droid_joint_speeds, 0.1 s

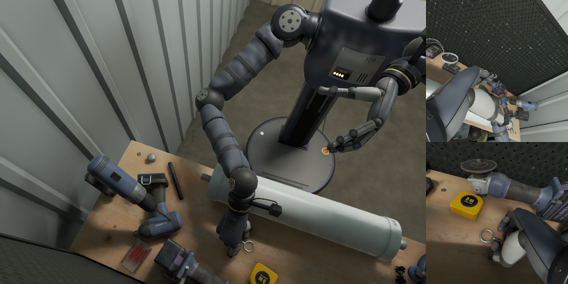R joints 56 34 -52 85 -139 69 -116, 676 -175 5, 6 34 -94, 95 -30 -4, 13, tips 17 27 107, 17 67 107, 6 44 75, -10 40 66, -21 39 60. L joints 102 20 -61 122 -129 85 -27, 456 -98 405, 30 -91 -30, -92 -35 15, 96, tips 15 12 123, 21 -106 124, 4 -106 125, -13 -107 122, -28 -104 102. Torso joints 675. Camera 815 -226 881, -44 -14 -89, -31 95 1

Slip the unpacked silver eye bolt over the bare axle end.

[-0.03, -0.01, -0.02, -0.01, -0.03, -0.04, 0.02, 0.86, 0.000, 0.000, 0.000, 0.000, 0.000, 0.000, 0.000, 0.000, 0.000, 0.000, 0.000, 0.000, 0.000, 0.000, 0.000, 0.00, 0.00, 0.00, 0.00, 0.00, 0.00, 0.00, 0.00, 0.000, 0.000, 0.000, 0.000, 0.000, 0.000, 0.000, 0.000, 0.000, 0.000, 0.000, 0.000, 0.000, 0.000, 0.000, 0.000]
